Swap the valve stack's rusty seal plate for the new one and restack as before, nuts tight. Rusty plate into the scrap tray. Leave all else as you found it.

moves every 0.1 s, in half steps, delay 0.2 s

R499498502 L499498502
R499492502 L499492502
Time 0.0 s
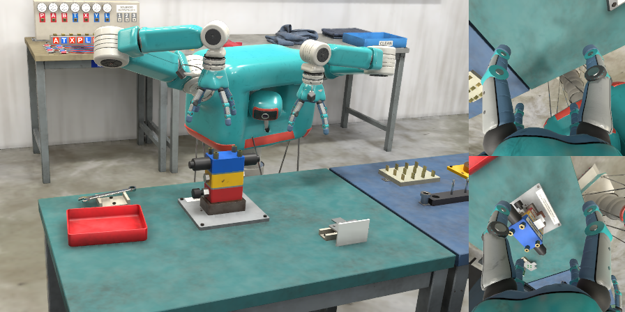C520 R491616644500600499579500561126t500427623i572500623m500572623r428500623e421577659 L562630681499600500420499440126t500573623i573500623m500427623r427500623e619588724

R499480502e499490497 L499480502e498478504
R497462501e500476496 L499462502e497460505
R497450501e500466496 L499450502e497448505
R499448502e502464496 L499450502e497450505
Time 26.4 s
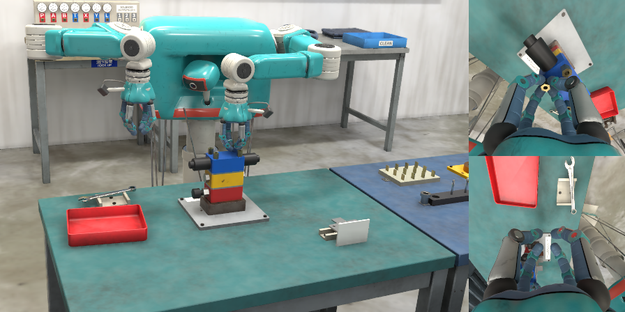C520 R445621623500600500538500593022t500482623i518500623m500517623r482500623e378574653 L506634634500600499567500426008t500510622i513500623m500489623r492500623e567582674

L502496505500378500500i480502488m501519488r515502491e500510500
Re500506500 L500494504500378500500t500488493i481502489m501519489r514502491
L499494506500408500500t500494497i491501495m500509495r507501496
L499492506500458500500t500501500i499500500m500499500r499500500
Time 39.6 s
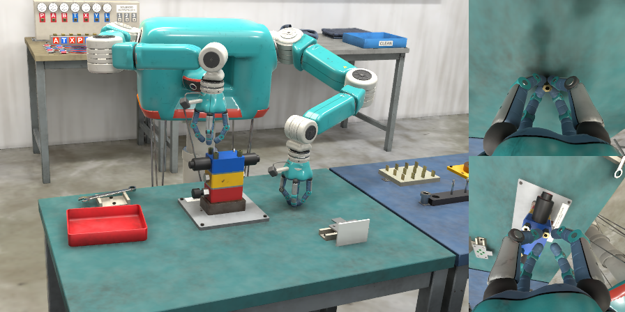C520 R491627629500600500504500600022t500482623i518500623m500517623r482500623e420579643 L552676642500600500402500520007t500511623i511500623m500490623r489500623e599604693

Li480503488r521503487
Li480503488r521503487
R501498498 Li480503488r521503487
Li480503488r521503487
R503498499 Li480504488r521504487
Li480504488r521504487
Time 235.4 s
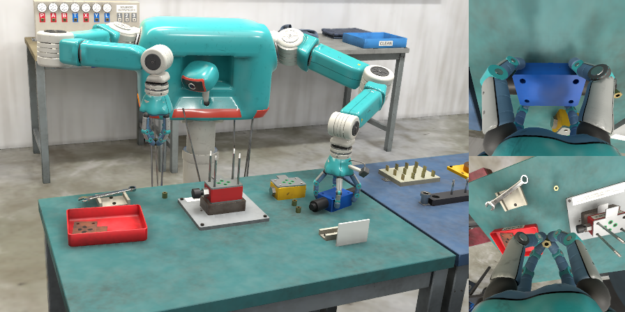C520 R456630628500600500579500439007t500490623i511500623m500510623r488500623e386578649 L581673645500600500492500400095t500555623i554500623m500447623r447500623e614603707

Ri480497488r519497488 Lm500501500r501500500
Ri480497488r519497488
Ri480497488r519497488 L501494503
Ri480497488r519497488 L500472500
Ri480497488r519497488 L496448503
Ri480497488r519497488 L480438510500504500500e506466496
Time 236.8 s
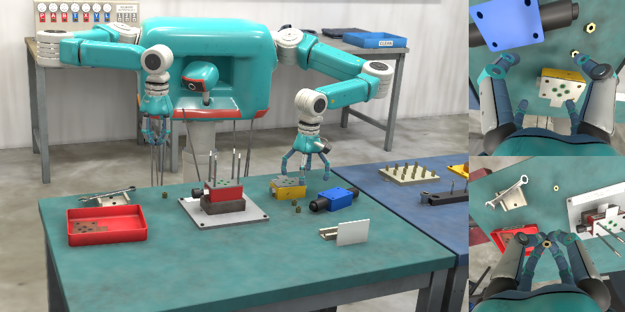C520 R456630628500600500579500439007t500490623i511500623m500511623r488500623e386578649 L554660657500600500469500405104t500559623i559500623m500441623r441500623e610600701

Ri480497488r519497488
Ri480497488r519497488
Ri480497488r519497488
Ri480497488r519497488
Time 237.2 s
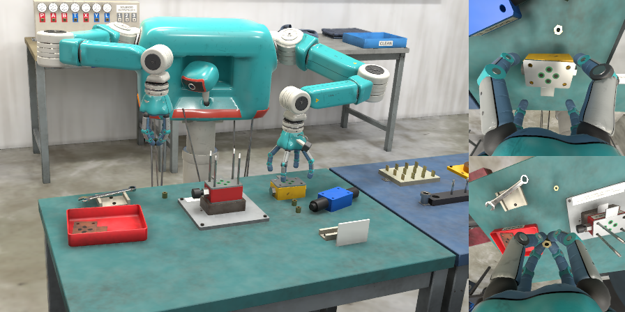C520 R456630628500600500579500439007t500490623i511500623m500511623r488500623e386578649 L548660660500600500462500408104t500559623i559500623m500441623r441500623e608601699

Ri480497488r519497488
Ri480497488r519497488
Ri480497488r519497488
Ri480497488r519497488
Ri480497488r519497488
Ri480497488r519497488
Ri480497488r519497488
Ri480497488r519497488 L503508504499500502500
Ri480497488r519497488 L508528506496500503500
Ri480497488r519497488 L510538507
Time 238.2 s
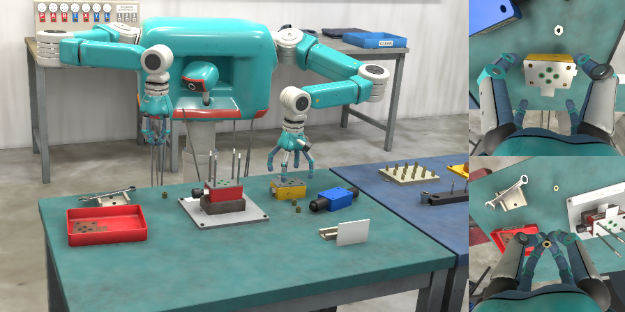C520 R456630628500600500579500439007t500490623i511500623m500511623r488500623e386578649 L548661660500600500462500408104t500559623i559500623m500441623r441500623e609601699

Ri480497488r519497488 L506536505
Ri480497488r519497488 L500526500499500502500
Ri480497488r519497488 L500512496
Ri480497488r519497488 L501500494
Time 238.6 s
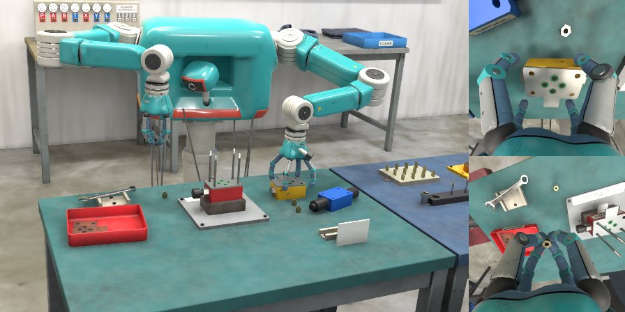C520 R456630628500600500579500439007t500490623i511500623m500511623r488500623e386578649 L550669660499600499462498408104t500559623i559500623m500441623r441500623e610605702

Ri480497488r519497488 L501496494
Ri480497488r519497488 L500496496
Ri480497488r519497488
Ri480497488r519497488
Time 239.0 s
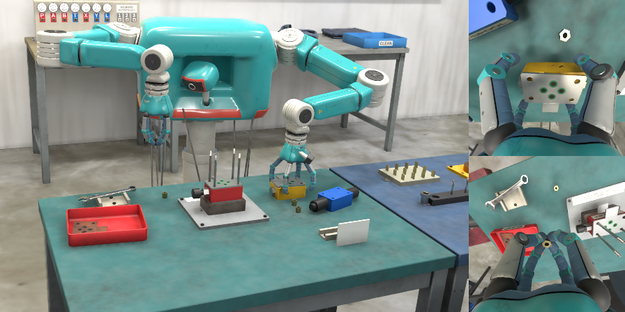C520 R456630628500600500579500439007t500490623i511500623m500511623r488500623e386578649 L550669659498600498462498408104t500559623i559500623m500441623r441500623e609605701

Ri480497488r519497488 L496498505
Ri480497488r519497488 L492500507
Ri480497488r519497488 L488504507
Ri480497488r519497488 L489502504
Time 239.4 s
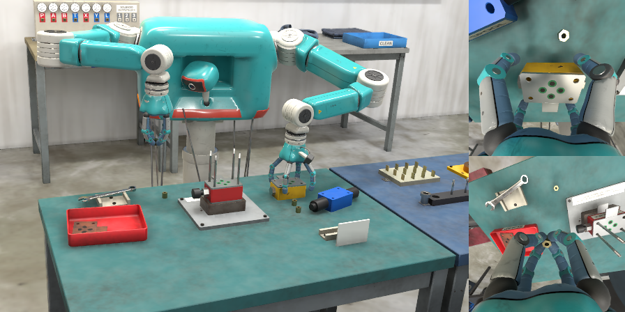C520 R456630628500600500579500439007t500490623i511500623m500511623r488500623e386578649 L549669659498600498462498408104t500559623i559500623m500441623r441500623e609605701

Ri480497488r519497488 L493500501
Ri480497488r519497488
Ri480497488r519497488
Ri480497488r519497488
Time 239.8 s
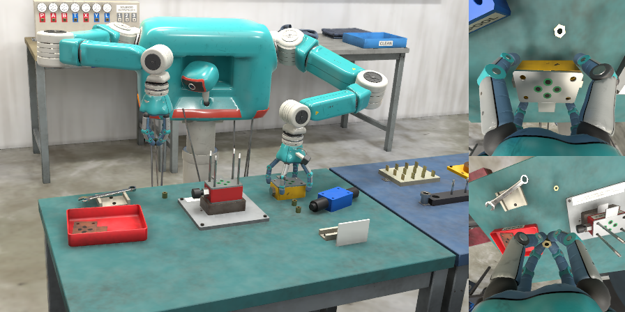C520 R456630628500600500579500439007t500490623i511500623m500511623r488500623e386578649 L548670659498600498462498408104t500559623i559500623m500441623r441500623e608606700

Ri480497488r519497488 L501494503t500496500i495500500m500506500r505500500
Ri480497488r519497488 L501490503
Ri480497488r519497488 Lt500496500i495500500r505500500
Ri480497488r519497488 L500494500t500497500i495500500m500504500r505500500
Ri480497488r519497488 L500496500500498500500m500503500
Ri480497488r519497488 L499496502500490500500t500498500
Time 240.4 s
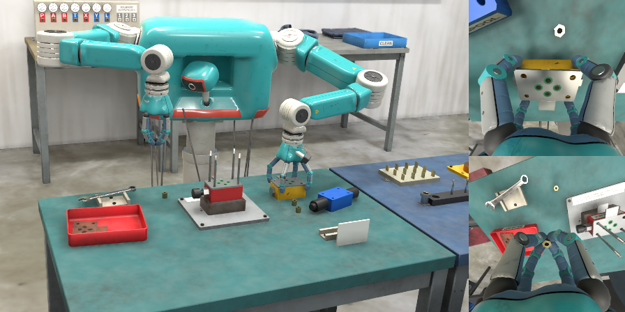C520 R456630628500600500579500439007t500490623i511500623m500511623r488500623e386578649 L548669660498600498462498408095t500555623i554500623m500446623r446500623e608606700

Ri480497488r519497488 L499498502500486500500r501500500
Ri480497488r519497488 L499498502500488500500t500495501i490500500m500510500r510500500
Ri480497488r519497488 L499498502500492500500t500489500i480500498m500520498r520500498
Ri480497488r519497488 L499498502500494500500t500485499i475500497m500524497r525500497
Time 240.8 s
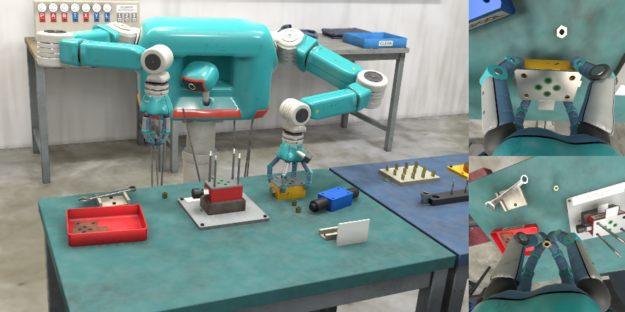C520 R456630628500600500579500439007t500490623i511500623m500511623r488500623e386578649 L548669659498600498468498405090t500552623i552500623m500449623r449500623e608606700

Ri480497488r519497488 L499498502500500500500t500502500i503500500m500495500r495500500
Ri480497488r519497488 L499498502500510500500t500503500i505500500m500493500r492500500
Ri480497488r519497488 L501500503500516500500t500503500m500492500r491500500
Ri480497488r519497488 L501502503500514500500t500502500i504500500m500494500
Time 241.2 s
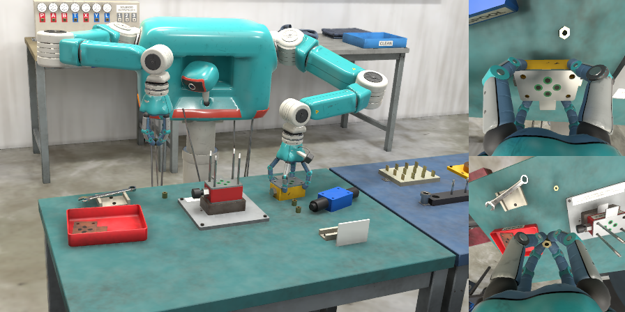C520 R456630628500600500579500439007t500490623i511500623m500511623r488500623e386578649 L548669659498600499470498405083t500549623i548500623m500453623r454500623e608606700

Ri480497488r519497488 L499502502498510499500i501500500m500499500r499500500
Ri480497488r519497488 Li499500500m500501500r502500500
Ri480497488r519497488 L499498502t500499500m500502500
Ri480497488r519497488 Lm500502500
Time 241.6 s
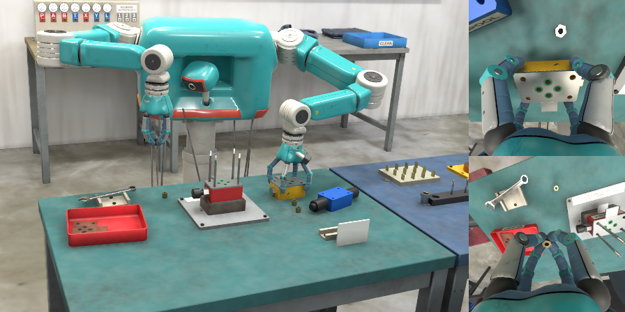C520 R456630628500600500579500439007t500490623i511500623m500511623r488500623e386578649 L548670660499600498461498408092t500552623i552500623m500447623r447500623e608606700

Ri480497488r519497488
Ri480497488r519497488 L499498502500496500500
Ri480497488r519497488 L499498502500492500500
Ri480497488r519497488 L498496504500492500500t500496500i495500500m500505500r505500500
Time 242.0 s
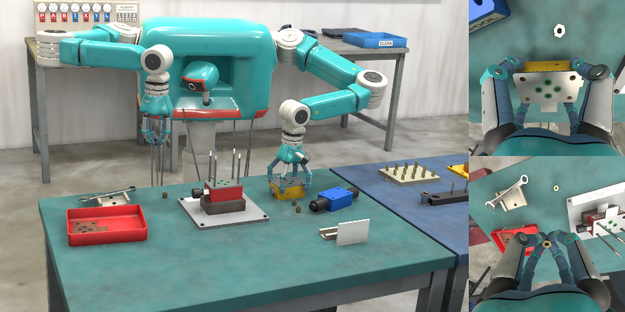C520 R456630628500600500579500439007t500490623i511500623m500511623r488500623e386578649 L548670660499600498461498408090t500552623i551500623m500449623r449500623e608606700

Ri480497488r519497488 L498496504500494500500
Ri480497488r519497488 Li499500500m500505500r505500500
Ri480497488r519497488 Lt500502500m500501500r500500501
Ri480497488r519497488 Lt500487499i478500497m500521497r521500497
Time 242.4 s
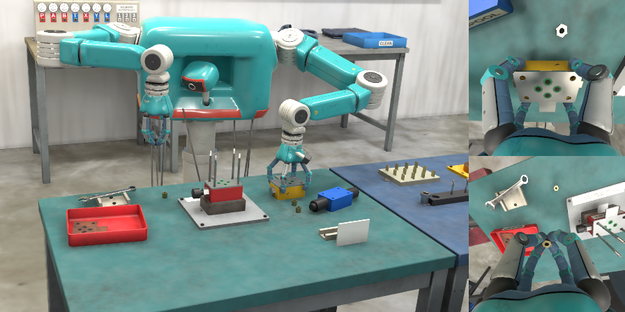C520 R456630628500600500579500439007t500490623i511500623m500511623r488500623e386578649 L547670660498600498466498406084t500549623i549500623m500452623r452500623e608606700

Ri480497488r519497488 Lt500471494i457500487m500541487r541500487
Ri480497488r519497488 Lt500460487i445500475m500553475r553500474
Ri480497488r519497488 Li447500475r551500475
Ri480497488r519497488 Lm500550476r550500476
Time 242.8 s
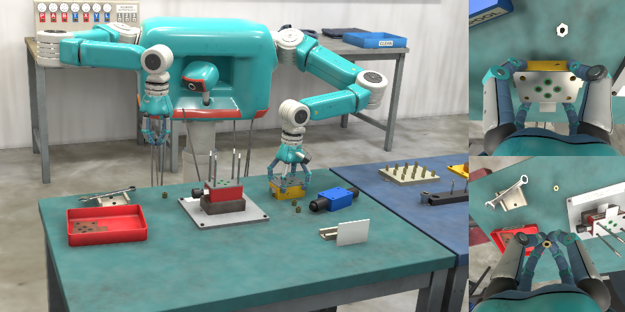C520 R456630628500600500579500439007t500490623i511500623m500511623r488500623e386578649 L547670660498600498466498406077t500546623i546500623m500456623r456500623e608607700

Ri480497488r519497488 L500496500
Ri480497488r519497488
Ri480497488r519497488
Ri480497488r519497488
Ri480497488r519497488 L499490502
Ri480497488r519497488 L499480502
Ri480497488r519497488 L498466499
Ri480497488r519497488 L496458498
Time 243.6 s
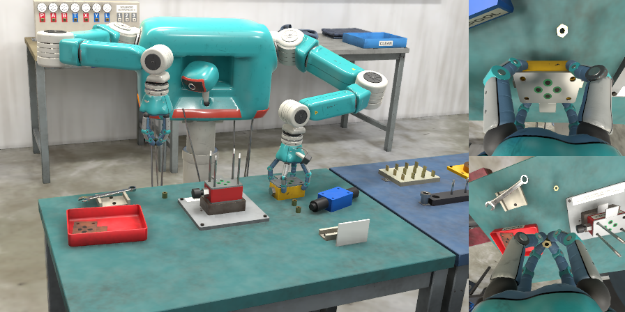C520 R456630628500600500579500439007t500490623i511500623m500511623r488500623e386578649 L547670660499600498466498406076t500545623i545500623m500456623r456500623e608606700

Ri480497488r519497488 L495442497
Ri480497488r519497488 L491424496
Ri480497488r519497488 L490410493
Ri480497488r519497488 L488402492
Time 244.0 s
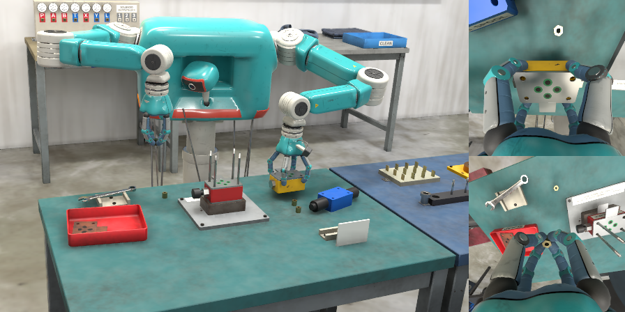C520 R456630628500600500579500439007t500490623i511500623m500511623r488500623e386578649 L547660659498600498466498406076t500545623i545500623m500456623r456500623e608601698

Ri480497488r519497488 L486396493
Ri480497488r519497488 L486394493
Ri480497488r519497488 L479398488
Ri480497488r519497488 L472402480500502500500
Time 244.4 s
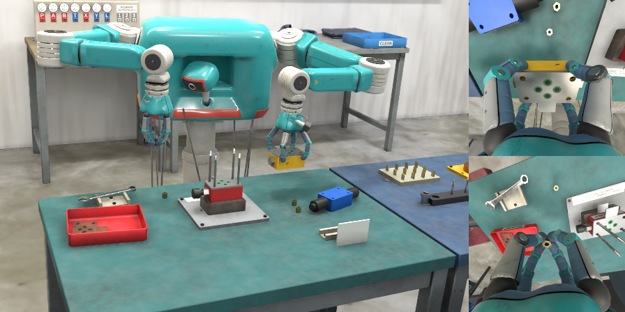C520 R456630628500600500579500439007t500490623i511500623m500511623r488500623e386578649 L544640657498600498466498406076t500545623i545500623m500456623r456500623e607590695

Ri480497488r519497488 L455418470
Ri480497488r519497488 L437440459
Ri480497488r519497488 L426460452500502500500
Ri480497488r519497488 L422476450
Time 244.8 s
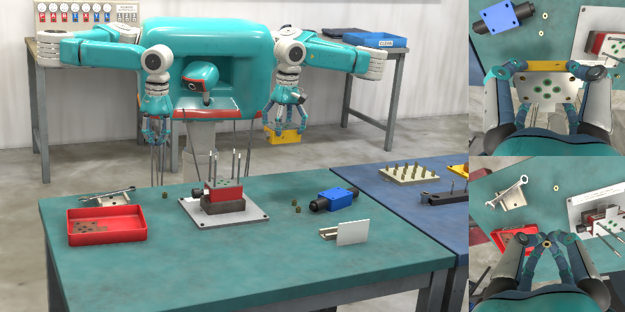C520 R456630628500600500579500439007t500490623i511500623m500511623r488500623e386578649 L537623652498600499465498406076t500545623i545500623m500456623r456500623e597582686

Ri480497488r519497489 L422486450498502499500
Ri480497488r519497489 L426492452e419484462
Ri480497488r519497488 L426492452498502499500
Ri480497488r519497488 L426492452
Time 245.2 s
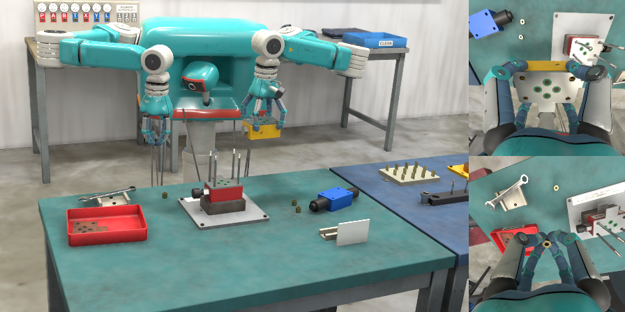C520 R456630628500600500579500439007t500490623i511500623m500511623r488500623e386578649 L520619641498600499464498407076t500545623i545500623m500456623r456500623e580580676

Ri480497488r519497488 L429492453497502501500
Ri480497488r519497488 L437494459497502501500
Ri480497488r519497488 L454502471
Ri480497488r519497488 L472512485
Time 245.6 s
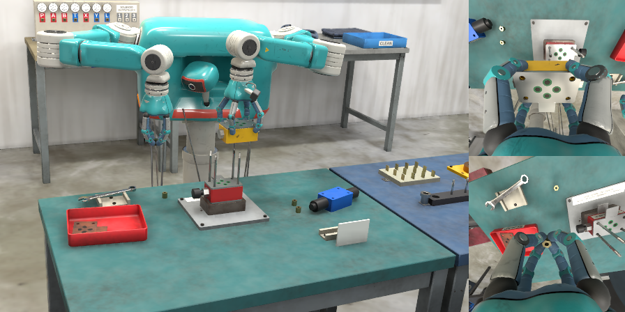C520 R456630628500600500579500439007t500490623i511500623m500511623r488500623e386578649 L505619630498600499463498407076t500545623i545500623m500456623r456500623e562578671

Ri480497488r519497488 L487514494
Ri480497488r519497488
Ri480497488r519497488 L501496503500502500500
Ri480497488r519497488 L501492503t500464488i449501476m501550476r550501476
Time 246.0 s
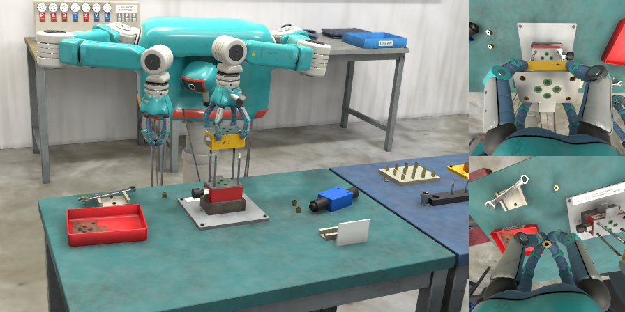C520 R456630628500600500579500439007t500490623i511500623m500511623r488500623e386578649 L499623626498600498462498407076t500545623i545500623m500456623r456500623e557579670

Ri480497488r519497488 Li449501476m501550476r550501476
Ri480497488r519497488 Li449501476m501550476r550501476
Ri480497488r519497488 Li449501476m501550476r550501476
Ri480497488r519497488 L498492504i449501476m501550476r550501476
Ri480497488r519497488 Li449501476m501550476r550501476
Ri480497488r519497488 L499492506i449501476m501550476r550501476
Ri480497488r519497488 L500492504i449501476m501550476r550501476
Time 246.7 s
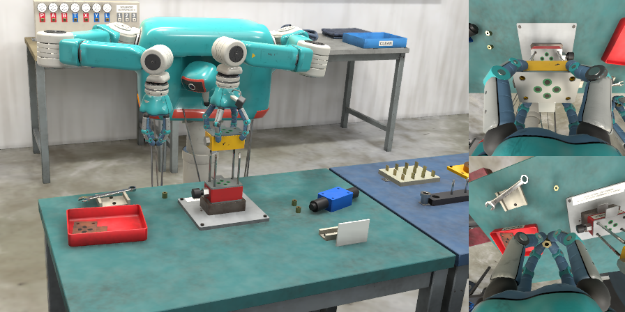C520 R456630628500600500579500439007t500490623i511500623m500511623r488500623e386578649 L500623626498600499461498408076t500545623i545500623m500456623r456500623e557579670

Ri480497488r519497488 Li449501476m502550476r550501476
Ri480497488r519497488 Li449501476m502550476r550501476
Ri480497488r519497488 L498494504i449501476m502550476r550502476
Ri480497488r519497488 L498502504i449502476m502550476r550502476
Ri480497488r519497488 L500512504i449502476m502550476r550502476
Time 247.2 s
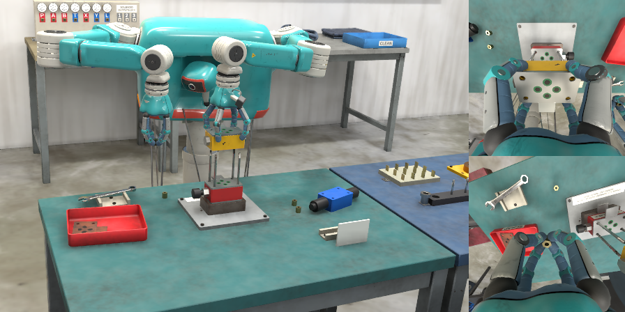C520 R456630628500600500579500439007t500490623i511500623m500511623r488500623e386578649 L500623627498600499462498408076t500545623i545500623m500456623r456500623e557579670

Ri480497488r519497488 L501514503i449502476m502550476r550502476
Ri480497488r519497488 L501510503i449502476m502550476r550502476
Ri480497488r519497488 L499508502i449502476m502550476r550502476
Ri480497488r519497488 L499506502i449502476m502550476r550502476
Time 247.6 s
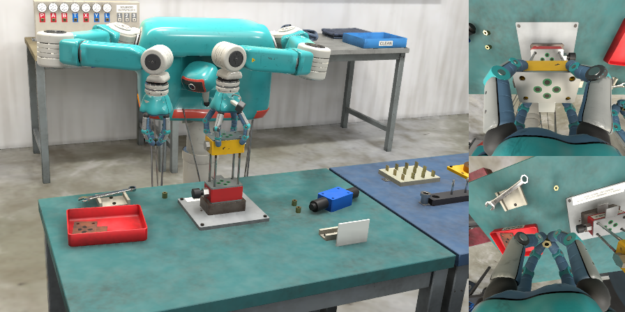C520 R456630628500600500579500439007t500490623i511500623m500511623r488500623e386578649 L500627627498600499462498408076t500545623i545500623m500456623r456500623e558582670

Ri480497488r519497488 L496504503i449502476m502550476r550502476
Ri480497488r519497488 Li449502476m502550476r550502476
Ri481497488r519497488 Li449502476m502550476r550502476
Ri481497488r519497488 L496492503i449502476m502550476r550502476
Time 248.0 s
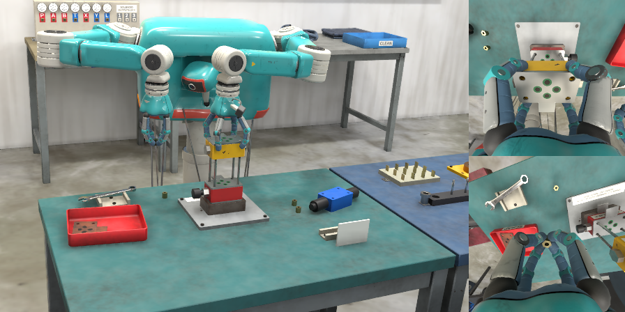C520 R456630628500600500579500439007t500490623i511500623m500511623r488500623e386578649 L500629627499600499462498408076t500545623i545500623m500456623r456500623e558583670

Ri480497488r519497488 L496494503i449502476m502550476r550502476
Ri481497488r519497488 L496506503i449502476m502550476r550502476
Ri481497488r519497488 L496520503499498502500i449502476m502550476r550502476
Ri481497488r519497488 L496524503i449502476m502550476r550502476
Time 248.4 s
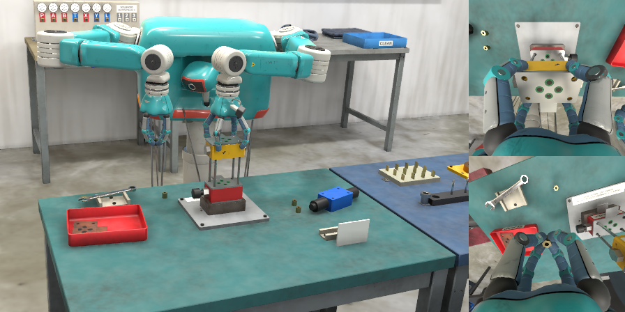C520 R456630628500600500579500439007t500490623i511500623m500511623r488500623e386578649 L500630627499600499462498408076t500545623i545500623m500456623r456500623e558584670

Ri481497488r519497488 L496522503i448502476m502550476r550502476
Ri481497488r519497488 L496514503i449502476m502550476r550502476
Ri481497488r519497488 L496510503i449502476m502550476r550502476
Ri481497488r519497488 L496508503i449502476m502550476r550502476
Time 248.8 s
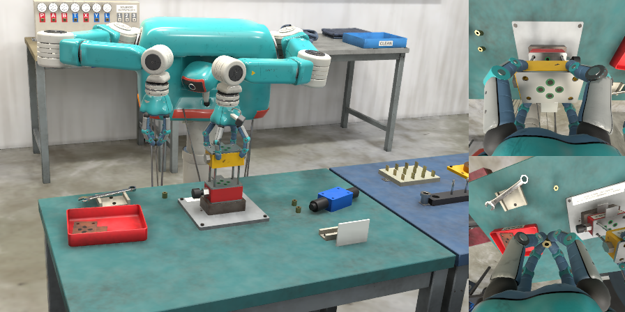C520 R456630628500600500579500439007t500490623i511500623m500511623r488500623e386578649 L500636627499600499462498407076t500545623i545500623m500456623r456500623e558587671

Ri481497488r519497488 L496508503i449502476m502550476r550502476
Ri481497488r519497488 L496504503i449502476m502550476r550502476
Ri481497488r519497488 Li449502475m502550476r550502476
Ri481497488r519497488 Li449502475m502550476r550502476
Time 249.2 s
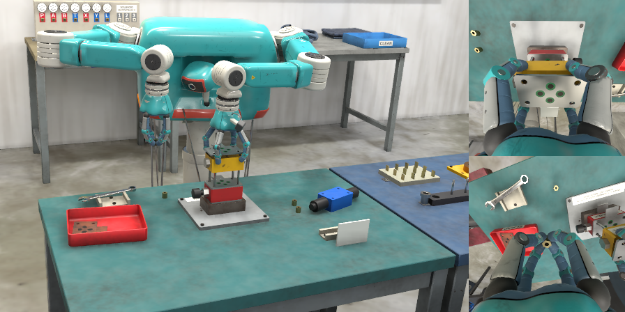C520 R456630628500600500579500439007t500490623i511500623m500511623r488500623e386578649 L500638627498600499462498407076t500545623i545500623m500456623r456500623e559589671

Ri481497488r519497488 Li449502475m502550476r550502476
Ri481497488r519497488 L496496503i449502475m502550476r550502476
Ri481497488r519497488 L498508504i449502475m502550476r550502476
Ri481497488r519497488 L498522504500500500500i449502475m502550476r550502476
Ri481497488r519497488 L498530504i449502475m502550476r550502476e501514503
Ri481497488r519497488 L498528504i449502475m502550476r550502476e501514503
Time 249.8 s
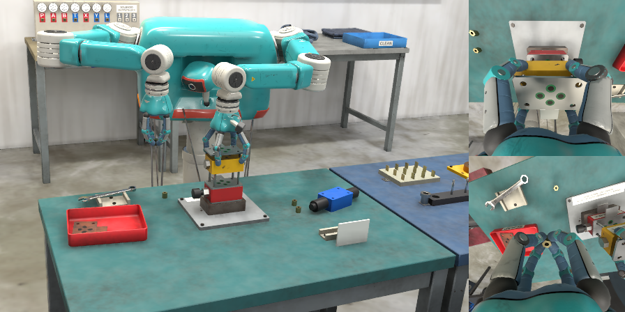C520 R456630628500600500579500439007t500490623i511500623m500511623r488500623e386578649 L500640627498600498462498407076t500545623i545500623m500456623r456500623e559590671

Ri481497488r519497488 L498520504i449502475m502550476r550502476e501512503
Ri481497488r519497488 L498512504i449502475m503550476r550502476e499510502
Ri481497488r519497488 L498508504i449502475m503550476r550502476e496504498
Ri481497488r519497488 L498510504i449502475m503550476r550502476
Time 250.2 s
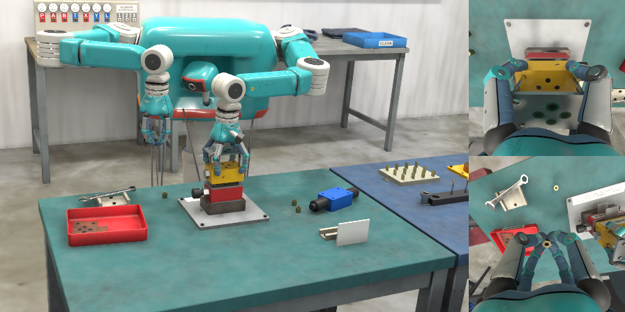C520 R456630628500600500579500439007t500490623i511500623m500511623r488500623e386578649 L500647627498600499462498407076t500545623i545500623m500456623r456500623e558593671

Ri481497488r519497488 Li448502475m503550476r550502476
Ri481497488r519497488 Li448502475m503550476r550502476
Ri481497488r519497488 L498508504i448502475m503550476r550502476
Ri481497488r519497488 Li449502475m503550476r550502476
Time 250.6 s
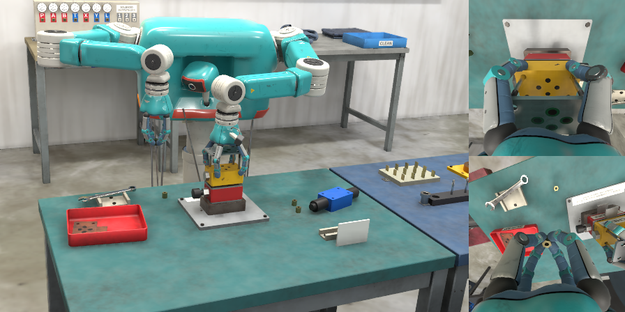C520 R456630628500600500579500439007t500490623i511500623m500510623r488500623e386578649 L500647627498600498462498408076t500545623i546500623m500456623r456500623e558593671

Ri481497488r519497488 Li449502475m503550476r549502476
Ri481497488m500481488r519497488 Li449502475m503550476r549502476
Ri481497488r519497488 Li449502475m503550476r549502476
Ri481497488r519497488 Li449502475m503550476r549502476
Ri481497488r519497488 Li449502475m503550476r549503476
Ri481497488r519497488 Li449502475m503550476r549503476
Ri481497488r519497488 Li449502475m503550476r549503476
Ri481497488r519497488 Li449503475m503550476r549503476
Ri481497488r519497488 Li449503475m503550476r549503476
Ri481497488r519497488 Li449503475m503550476r549503476
Ri481497488r519497488 Li449503475m503550476r549503476
Ri481497488r519497488 Li449503475m503549476r549503476
Ri481497488r519497488 Li449503476m503549477r549503477
Ri481497488r519497488 Li449503476m503549477r549503477
Ri481497488r519497488 Li449503476m503549477r549503477
Ri481497488r519497488 Li449503476m503549477r549503477
Ri481497488r519497488 Li449503475m503549477r549503477
Ri481497488r519497488 Li449503475m503549477r549503477
Ri481497488r519497488 Li449503475m503549477r549503477
Ri481497488r519497488 Li449503475m503549477r549503477
Ri481497488r519497488 Li449503475m503549477r549503477
Ri481497488r519497488 Li449503475m503549477r549503477
Rt500512492i481497488r519497488 Li449503475m503549477r549503477
Ri481497488r519497488 Li449503475m503549477r549503477
Ri481497488r519497488 Li449503475m503549477r549503477
Rt500512493i481497489r519497488 Li449503475m503549477r549503477
Ri481497489r519497488 Li449503475m503549477r549503477
Ri481497489r519497488 Li449503475m503549477r549503477
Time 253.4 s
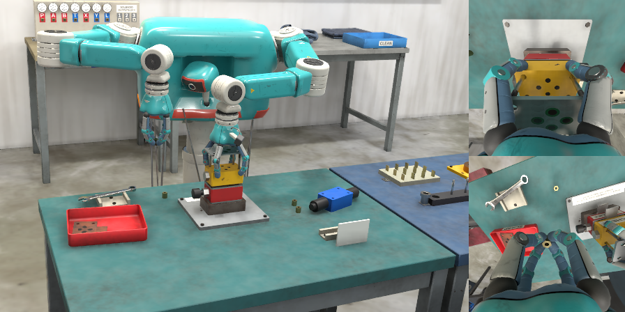C520 R456630628500600500579500439007t500490622i511500623m500510623r488500623e386578649 L500647627498600498462498408076t500545623i546500623m500456623r456500623e558593671

Ri481497488r519497488 Li449503475m503549477r549503477
Ri481497488r519497488 Li449503475m503549477r549503477
Ri481497488r519497488 Li449503475m503549477r549503477
Ri481497488r519497488 Li449503475m503549477r549503477
Ri481497489r519497488 Li449503475m503549477r549503477
Ri481497489r519497488 Li449503475m503549477r549503477
Ri481497489r519497488 Li449503475m503549477r549503477
Ri481497488r519497488 Li449503475m503549477r549503477
Ri481497488r519497488 Li449503475m503549477r549503477
Ri481497488r519497488 Li449503475m503549477r549503477
Ri481497488r519497488 Li449503475m503549477r549503477
Ri481497488r519497488 Li449503475m503549477r549503477
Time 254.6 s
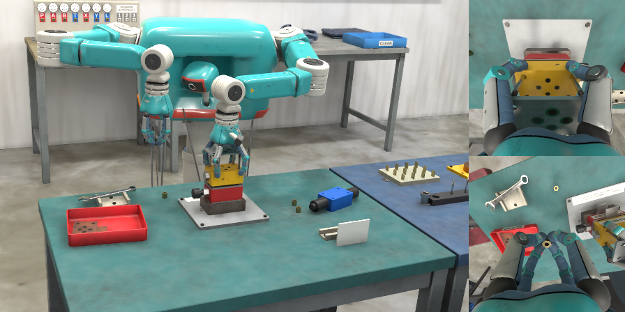C520 R456630628500600500579500439007t500490622i511500623m500510623r488500623e386578649 L500648627498600498462498408077t500546623i546500623m500456623r456500623e558593671

Ri481497489r519497488 L498512504t500475494i463502488m502535489r535502489
Ri481497489r519497488 Lt500494499i490501499m501509499r509501499
Ri481497489r519497488 Lt500501500i501500500m500499500r499500500
Ri481497488r519497488 Lt500502500i502500500m500498500r498500500
Ri481497488r519497488 Lt500503500i502500500m500497500r497500500
Ri481497488r519497488 Lt500504500i503500500m500496500r495500500
Ri481497488r519497488 Lt500508500i507500500m500491500r491500500
Ri481497488r519497488 Lt500507500i507500500m500491500r491500500
